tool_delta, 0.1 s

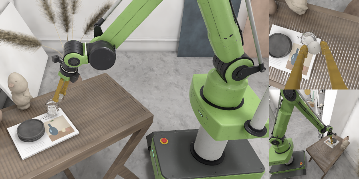R -279 711 845, -35 93 15, 40 0 92, 36. Camera 830, 4 61 79, 100 -7 0

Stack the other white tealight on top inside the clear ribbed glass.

R524488513503501495488
